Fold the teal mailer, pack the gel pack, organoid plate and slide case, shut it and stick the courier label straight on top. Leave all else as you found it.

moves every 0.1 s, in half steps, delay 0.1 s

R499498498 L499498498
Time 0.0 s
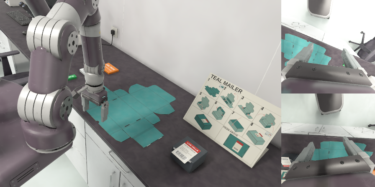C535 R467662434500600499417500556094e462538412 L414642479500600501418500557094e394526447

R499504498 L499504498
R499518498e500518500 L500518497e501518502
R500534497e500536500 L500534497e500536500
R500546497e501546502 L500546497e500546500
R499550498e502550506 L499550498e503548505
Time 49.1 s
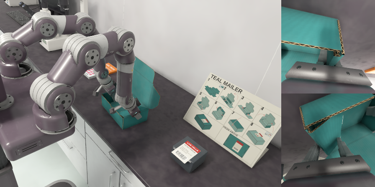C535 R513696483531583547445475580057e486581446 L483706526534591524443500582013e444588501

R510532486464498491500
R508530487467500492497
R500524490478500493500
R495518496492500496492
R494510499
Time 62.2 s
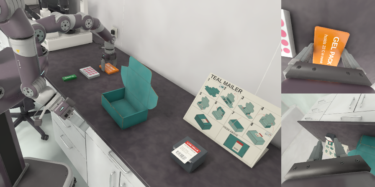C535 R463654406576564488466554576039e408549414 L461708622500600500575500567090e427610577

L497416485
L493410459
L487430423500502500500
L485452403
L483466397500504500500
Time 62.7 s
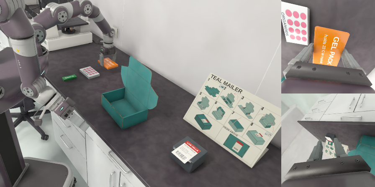C535 R463654406576564488466554576039e408549414 L459691608500600501575499566090e428584571

L482476395
L482478392498504501500
L482476392
L482476392498504501500
L482476392
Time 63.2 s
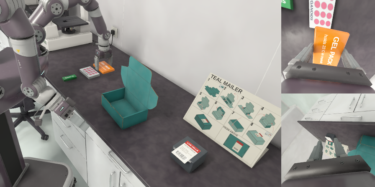C535 R463654406576564488466555576039e407549414 L456686580500600501577499563090e429569557

L482478392498504501500
L488480393
L498480394497504500500
L515484396497504500500
L531490399498504501500
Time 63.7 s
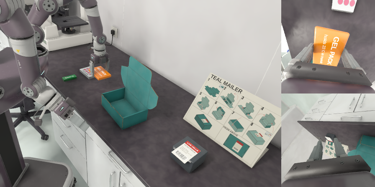C535 R463654406576564488466555576039e407549414 L455681552500600500579499561090e431560540

L548494405498504501500
L558496409
L562498414499504498500
L563498416499504498500
L565498415
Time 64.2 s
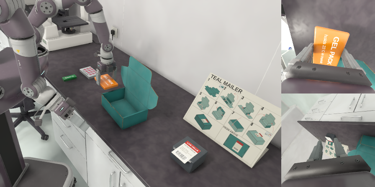C535 R463654406576564488466554576039e407548414 L471681529500600500581500559090e439562523

L563500413497502500500
L565498412499502498500
L565498415
L566498414
L561498420
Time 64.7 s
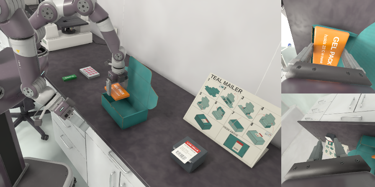C535 R463654406576564488466554576039e407548414 L489681506500600500582500558090e446570509

L536498447
L511498480
L500496497
hold
hold
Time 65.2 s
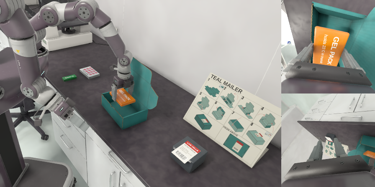C535 R463654406576564488466554576039e407548414 L494682500500600500582500558090e447573505

hold
L500496500
L500496503
hold
hold
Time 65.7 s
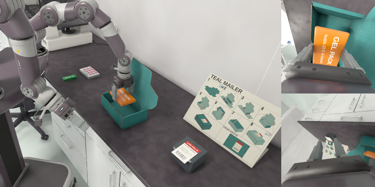C535 R463654406576564488466554576039e407548414 L494681500500600500582500558090e447573505

hold
L507522503
L512548506
L509562506
L504562502
L498562501
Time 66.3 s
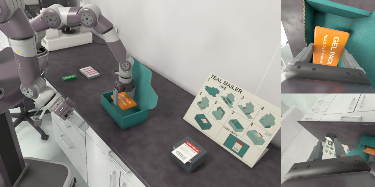C535 R463654406576564488465554576039e407548414 L496692501500600500582500558090e452583506

L496560501
L496544501
L498528501
L498522501
L497518500
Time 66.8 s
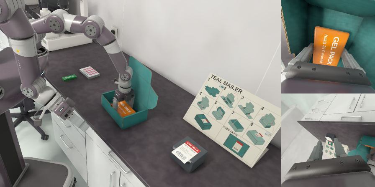C535 R463654406576564488466554576039e407548414 L496705501500600500582500558090e454593505

L497510500
hold
hold
L498500501500500500504
hold
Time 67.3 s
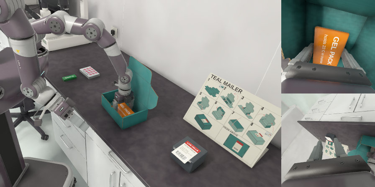C535 R463654406576564488466554577039e407548414 L496707501500600500582500558092e455594505

hold
L497498500
L497490500
L497454500
L496416498
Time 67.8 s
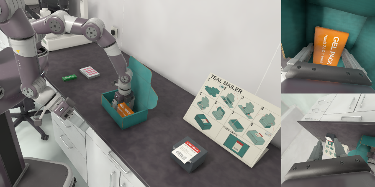C535 R463654406576564488465554576039e407548414 L496704501500600500582500558094e454591505

L493396500
L486398508
L470420531
L451446555
L438472571
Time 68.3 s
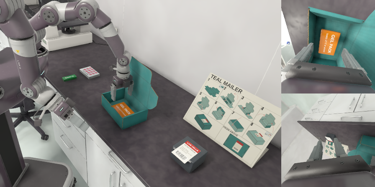C535 R463654406576564488465554577039e407549414 L490682507501600500582499558094e446571510

L432490577
L430500581501498502500
L430502581501496502500
L429500580
L429500580501496502500
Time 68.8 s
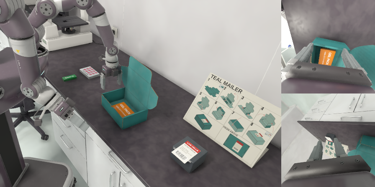C535 R463654406576564488465554576039e407549414 L472681528501600499581500559094e439563523

L429500580
Re498500501 L429502580501496502500e478486559
L433504582
L437506584500496500500
L443510585
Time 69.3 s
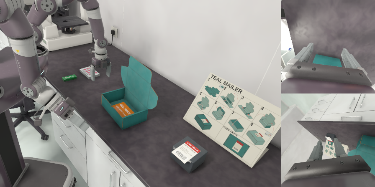C535 R463654406576564488465554576039e407549414 L455682550501600499579500562094e432560539

L446516590501496502500
L450520592
L454520591503496500500
L457520592503496500500
L456520593503496500500
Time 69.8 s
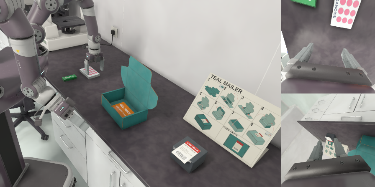C535 R463654406576564488465554576039e407549414 L442687574500600499577500564094e424565557

L453522592
L453522592500496500500
L456520593
L458518586503496500500
L472512554
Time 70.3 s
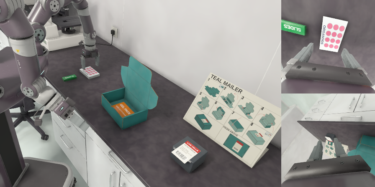C535 R463654406576564488465554576039e407549414 L431693598500600499575501566094e415574572

hold
hold
hold
L497498500
hold
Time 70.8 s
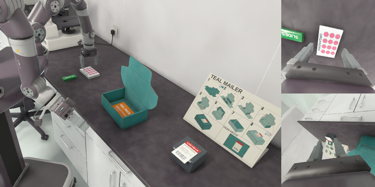C535 R463654406576564488466554576039e407549414 L429694601500600500574500567094e414575574

hold
L497498500
hold
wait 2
L499530496
L503558493500502500500
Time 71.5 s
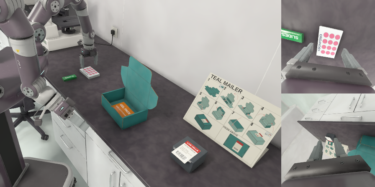C535 R463654406576564488466554576039e407549414 L429694601500600500574500567094e414577574

L501552494
L500532497
L498520497
L498516497
L499510498
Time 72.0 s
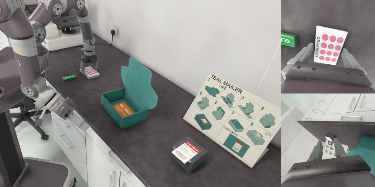C535 R463654406576564488466554576039e407549414 L430706600500600500575500566094e416585577

L499504498500500500497
L499502498
L499500498500500500497
L499500498500500500497
L496500498500500500497
